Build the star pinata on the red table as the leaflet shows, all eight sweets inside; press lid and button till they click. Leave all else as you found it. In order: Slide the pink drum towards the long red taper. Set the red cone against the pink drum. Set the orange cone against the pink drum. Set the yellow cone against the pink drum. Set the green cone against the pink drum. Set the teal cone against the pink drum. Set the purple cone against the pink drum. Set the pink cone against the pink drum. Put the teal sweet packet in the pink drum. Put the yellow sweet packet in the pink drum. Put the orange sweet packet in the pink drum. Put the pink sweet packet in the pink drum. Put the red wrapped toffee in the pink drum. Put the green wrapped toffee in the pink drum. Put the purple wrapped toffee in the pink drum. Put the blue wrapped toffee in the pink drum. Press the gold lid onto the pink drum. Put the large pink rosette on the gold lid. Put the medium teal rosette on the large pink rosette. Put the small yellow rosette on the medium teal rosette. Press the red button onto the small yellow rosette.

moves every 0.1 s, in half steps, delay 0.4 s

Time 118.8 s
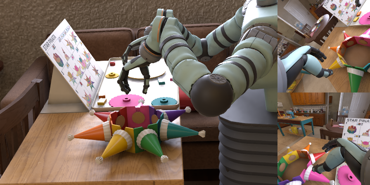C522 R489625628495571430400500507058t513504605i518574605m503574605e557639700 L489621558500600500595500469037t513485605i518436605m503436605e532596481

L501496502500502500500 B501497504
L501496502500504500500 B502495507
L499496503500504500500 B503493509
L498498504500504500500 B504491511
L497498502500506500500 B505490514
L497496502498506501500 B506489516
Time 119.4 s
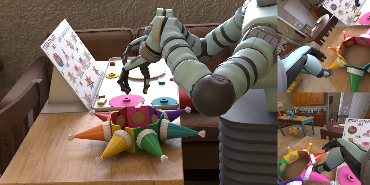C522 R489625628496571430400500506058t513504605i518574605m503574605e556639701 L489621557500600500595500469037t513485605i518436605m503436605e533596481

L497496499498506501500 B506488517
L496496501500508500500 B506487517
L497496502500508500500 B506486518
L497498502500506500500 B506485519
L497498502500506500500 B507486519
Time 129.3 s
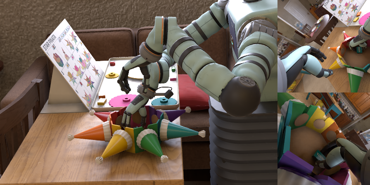C522 R485671596500600500410500456027t513518605i518558605m503558605e520634680 L489621558500600500595500469037t513485605i518436605m503436605e550602493

R491402533500480500500
R483416553500472500500
R473436570501468497500t500501500
R462462582501466497500
R457486588500464500500
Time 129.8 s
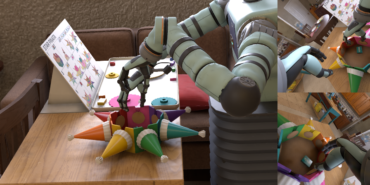C522 R485649598500600500412500453044t513511605i518567605m503568606e515624681 L489621558500600500595500469037t513485605i518436605m503436605e550602493

R457506586500464500500
R456518584500466500500e524524549
R456526581500466500500
R457532578500464500500
R455536580501464502500
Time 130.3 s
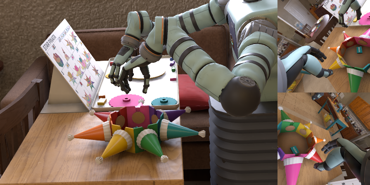C522 R476635617500600500430500429044t513511605i518567605m503568606e514618699 L489621558500600500595500469037t513485605i518436605m503436605e550602493

R456540581501466502500
R458544580501468502500
R460546579501470502500
R466548577501478502500
R471550571501488502500
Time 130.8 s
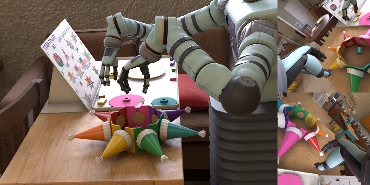C522 R464643639501600500458500409044t513511605i518567605m503568606e520623710 L489621558500600500595500469037t513485605i518436605m503436605e550602493

R484546547
R497538524
R501522509
hold
hold
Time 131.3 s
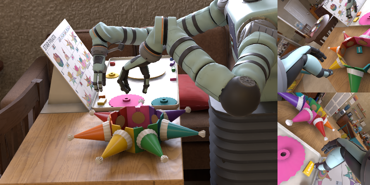C522 R453658661500600499480499402044t513511605i518567605m503568606e522625711 L489621558500600500595500469037t513485605i518436605m503436605e550602493

hold
hold
hold
Rt500494500i500506500m500505500
Rt500493500i500507500m500506500
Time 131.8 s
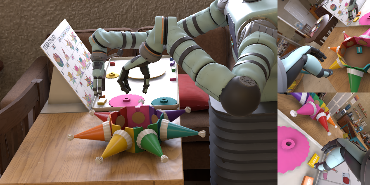C522 R452663663500600500480500402044t513511605i518567605m503568606e522627710 L489621558500600500595500469037t513485605i518436605m503436605e550602493

hold
Rm500503500
hold
hold
hold
hold
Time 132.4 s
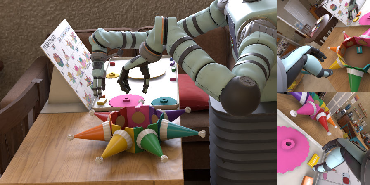C522 R452663663500600500480500402057t512505605i518574605m503574606e522627710 L489621558500600500595500469037t513485605i518436605m503436605e550602493

R504524502t500503500i500494500m500495500
R504548502
R503546501t500503500i500494500m500495500
R503530501t500503500i500495500m500495500
Rt500503500i500495500m500495500
R503500501t500503500i500495500m500495500
Rt500504500i500495500m500495500
Ri500495500m500494500
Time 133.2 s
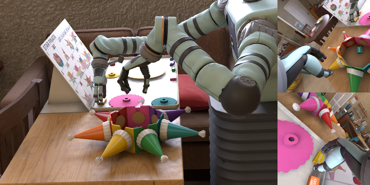C522 R452671663500600500480500402049t513507605i518568605m503570606e523630709 L489621558500600500595500469037t513485605i518436605m503436605e550602493

Rt500499500i500501500m500494500
Rt500500499i500499500m500499500
Rt500507499i500497499m500499499
Rt501513499i500493499m500498499
R503494501t501516498i500491498m500496499
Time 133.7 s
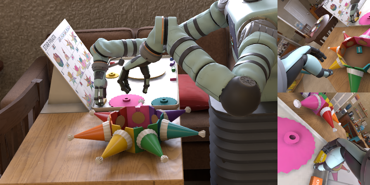C522 R452673663500600500480500402040t513510605i518562605m503562606e524631708 L489621558500600500595500469037t513485605i518436605m503436605e550602493

R509470492500502500500t501514498
R516444477t501515498i499490498m500494499
R526436453500502500500
R534438430
R537442421499502498500
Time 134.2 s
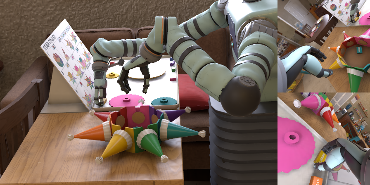C522 R452672663500600500480500402038t513512604i518561605m503562605e524631708 L489621558500600500595500469037t513485605i518436605m503436605e550602493

R538446415499504498500e487494475
R540452414
R539456412498504501500
R541462411
R542468410499504498500
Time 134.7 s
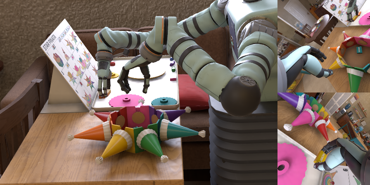C522 R460656646500600501477501403037t513512604i517561605m503561605e522628708 L489621558500600500595500469037t513485605i518436605m503436605e550602493

R542474410499504498500
R544480409
R547492409498504501500e492504440
R551502411e498510438
R556516415498504501500t500515498e502516440
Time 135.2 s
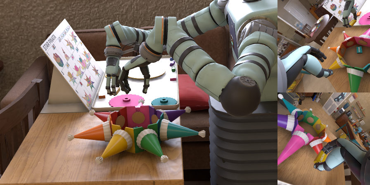C522 R470647624500600500473500404037t513512604i517561605m503561605e518625700 L489621558500600500595500469037t513485605i518436605m503436605e550602493

R557530421e503510452
R557546434500502500500e505510465
R557560449500504500500e516526470
R549574466
R540578480
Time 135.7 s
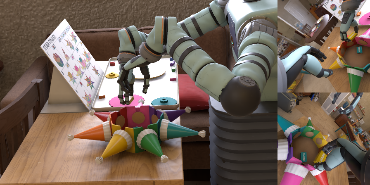C522 R482647598500600500470500405037t513512604i517561605m503561605e516626684 L489621558500600500595500469037t513485605i518436605m503436605e550602493

R523566491
R509548499
R504526502
hold
hold
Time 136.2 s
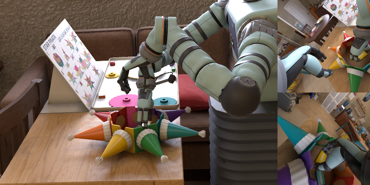C522 R496665585500600501468501405037t512512604i517561605m503561606e520634677 L489621558500600500595500469037t513485605i518436605m503436605e550602493

R501496502
Rt500511499i500493499m501496499
Rt500504500i500498500m500499500
R501494502t500499500i500501500m500501500
Rt500499500i500501500m500501500
Rt500498500i500502500m500502500
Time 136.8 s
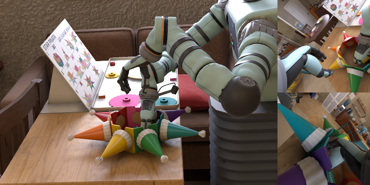C522 R496672585500600500468500405037t512512604i517561605m503561606e523637677 L489621558500600500595500469037t513485605i518436605m503436605e550602493

Rt500498500i500502500m500503500
R503490501t500495500i500507500m500507500
R503464501i500508500m500509500
R501436504t500498500i500507500
R485416513500496500500
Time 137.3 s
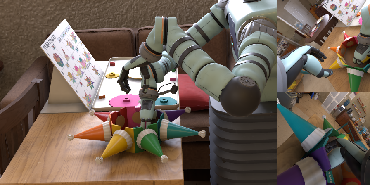C522 R496672585500600500468500405042t512509605i518563605m503563606e523637677 L489621558500600500595500469037t513485605i518436605m503436605e550602493

R468412524500492500500t500501500
R455422544500490500500
R446438562499488498500
R447458578499488498500m500499500
R451474587500488500500
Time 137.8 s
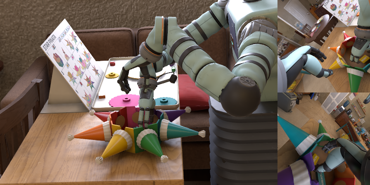C522 R495660585500600500469500405055t512505605i518572605m503573606e519631677 L489621558500600500595500469037t513485605i518436605m503436605e550602493

R458486594500486500500
R463496598500486500500e510504556
R466502599500488500500e515506553
R469508599502488499500e515504550
R472512600502486499500
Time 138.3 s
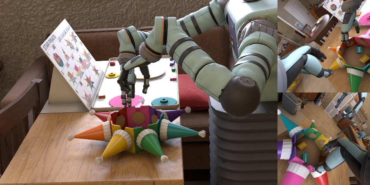C522 R481646603500600500479500402054t512506605i518572605m503572606e514622689 L489621558500600500595500469037t513485605i518436605m503436605e550602493

R472514600501486502500
R472514600501488502500
R471518598502488499500
R468518598502488499500
R468518598500488500500
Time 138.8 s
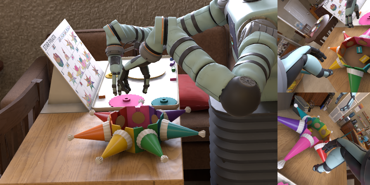C522 R472647630501600499492499400054t512506605i518572605m503572606e518623705 L489621558500600500595500469037t513485605i518436605m503436605e550602493

R465518597500490500500
R462520592503492501500
R458520587
R460524579501498502500
R470528555
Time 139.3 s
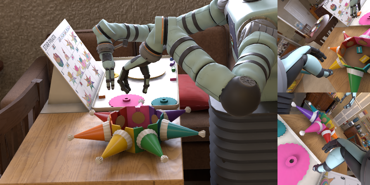C522 R463653657500600499504499400054t512506605i518572605m503572606e522622714 L489621558500600500595500469037t513485605i518436605m503436605e550602493

R485530527503500501500
R495518511
hold
hold
hold
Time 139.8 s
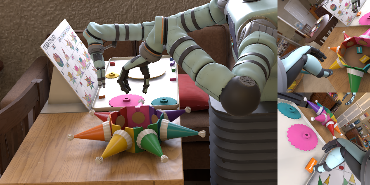C522 R452660679501600499509498400054t512506605i518572605m503572606e519618712 L489621558500600500595500469037t513485605i518436605m503436605e550602493

R503498501
hold
R503512501t500504500i500495500m500495500
R503538501
R503546501t500504500i500495500m500494499
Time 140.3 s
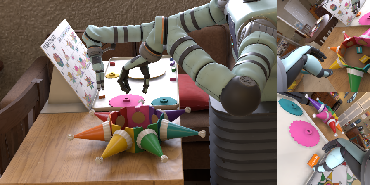C522 R451663680501600500509500400054t512506605i518572605m503572606e518618710 L489621558500600500595500469037t513485605i518436605m503436605e550602493

R504536499t500504500i500495500m500494499
R504520499501502502500t500504500i500495500m500494500
R503506501t500504500i500495500m500495500
Rt500499500i500495500m500501500
Rt500502500i500499500m500499500
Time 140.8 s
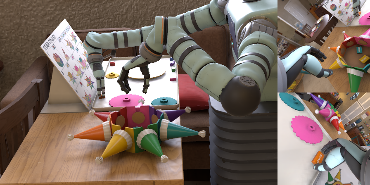C522 R451671680501600500509500400044t512510605i518567605m503566605e518620707 L489621558500600500595500469037t513485605i518436605m503436605e550602493

Rt501508499i500496499m500497499
Rt501514498i500493499m500495499
Rt501515498i500491498
Ri500490498m501494499
Rm501493499
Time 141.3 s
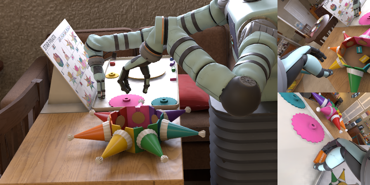C522 R451673680500600500508500400040t512511605i518563606m503563605e518621707 L489621558500600500595500469037t513485605i518436605m503436605e550602493

R504484495t501514498
R509456484m500494499
R515442463
R525446434
R533454414
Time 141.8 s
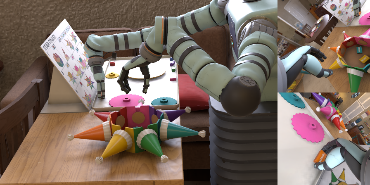C522 R451672680500600500508500400037t513512605i518562605m504562605e518621707 L489621558500600500595500469037t513485605i518436605m503436605e550602493

R536460407497502499500
R537466406497504499500
R537468406497504499500
R538470408499504498500
R540470407499506498500
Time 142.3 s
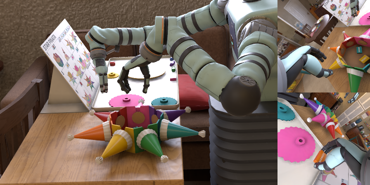C522 R456660664500600501508501400037t513512605i518562605m503562606e520622710 L489621558500600500595500469037t513485605i518436605m503436605e550602493

R542470406498506501500
R540472407498504501500
R540474407497504499500
R540474407499506498500
R537476406499506498500
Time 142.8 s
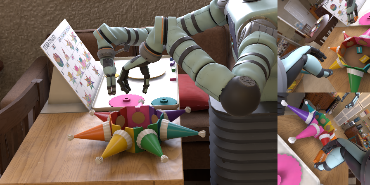C522 R466652637500600501503501400037t513512605i518562605m503562606e518623706 L489621558500600500595500469037t513485605i518436605m503436605e550602493

R537480406498504501500
R534486406498504501500
R526496404498506501500
R515524417
R500560444498504501500
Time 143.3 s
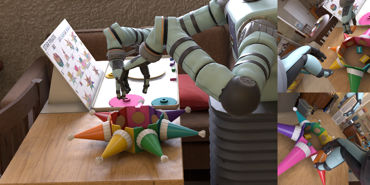C522 R477646608500600501498501400037t513512605i518562605m503562606e513620690 L489621558500600500595500469037t513485605i518436605m503436605e550602493

R492584471
R493594493
R495584503
R499564506
R502540503
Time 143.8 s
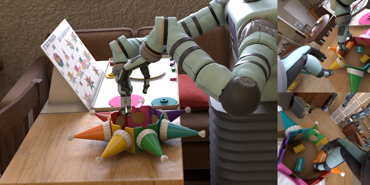C522 R480654589500600500494500400037t513512605i518562605m503562606e514621676 L489621558500600500595500469037t513485605i518436605m503436605e550602493

hold
hold
hold
Rt500511499i499493499m500495499
Rt500504500i500498500m500498500
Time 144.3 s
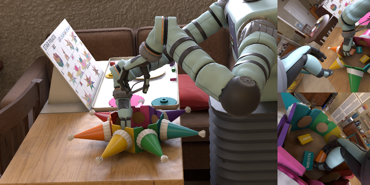C522 R479672589500600500494500400037t513512605i518562605m503562606e519630672 L489621558500600500595500469037t513485605i518436605m503436605e550602493

R503496501t500499500i500501500m500501500
Rt500499500i500501500m500502500
Rt500499500i500502500m500502500
R502490503t500498500i500502500m500503500
R502462503t500495500i500507500m500507500
R504432502t500495500i500508500m500508500
R512410504t500497500i500506500
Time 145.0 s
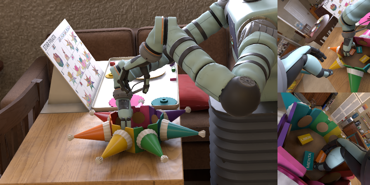C522 R479672589500600500494500400041t513510605i518563605m503564606e519631672 L489621558500600500595500469037t513485605i518436605m503436605e550602493

R524400510
R534402528e484470533
R540412548
R541430569t500501500
R537448589501500497500
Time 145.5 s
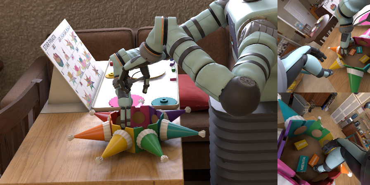C522 R480659589499600500494500400053t513506605i518571605m503572606e516625675 L489621558500600500595500469037t513485605i518436605m503436605e550602493

R534464598
R530476603
R527486605
R528494607e538506590
R526500608e547510589
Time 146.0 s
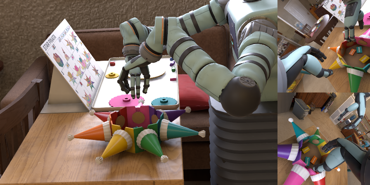C522 R489639603499600500493499400054t513506605i518572605m503573606e513619691 L489621558500600500595500469037t513485605i518436605m503436605e550602493

R525506607502498499500
R524510608
R525510607
R527514605501498497500e576502574
R527518605e581502568
